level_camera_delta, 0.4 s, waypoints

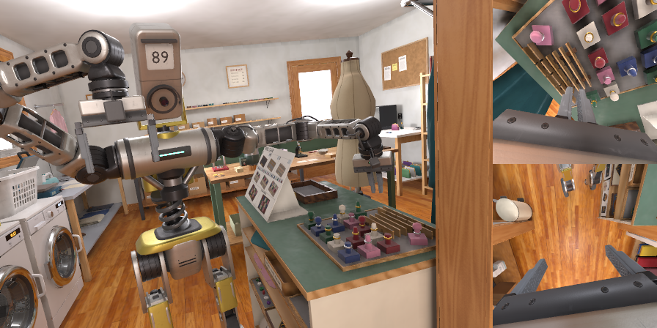R -251 61 560, 0 100 0, 90 0 43, 110. L 393 292 909, 17 97 18, -85 6 52, 11. Base. Camera 447, -2 17 98, 99 12 0

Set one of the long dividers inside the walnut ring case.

R500500500 L544519522506448491500
